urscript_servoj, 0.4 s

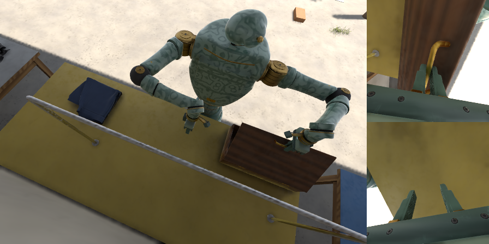R joints 100 25 -100 115 113 -96 30, 403 -60 194, 11 1 -99, 99 1 11, 51. L joints 106 92 -87 121 136 -121 -19, 352 438 291, 8 0 -100, -100 0 -8, 10. Torso joints 352. Base. Camera 759 -18 1073, -39 -9 -92, -36 93 6
servoj([1.7505, 0.4311, -1.7497, 2.0147, 1.9667, -1.6841, 0.5253]) # right
rq_move(138) # right
servoj([1.8556, 1.5993, -1.5115, 2.1195, 2.3685, -2.1099, -0.3259]) # left
rq_move(232) # left
set_torso([0.352])
set_base([0.000, 0.000, 0.0000])

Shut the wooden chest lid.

servoj([1.7499, 0.4317, -1.7497, 2.0134, 1.9664, -1.6843, 0.5235]) # right
servoj([1.8201, 1.7479, -1.5561, 2.2648, 2.2329, -1.9563, -0.4056]) # left
rq_move(255) # left
set_base([0.000, 0.000, -0.0001])
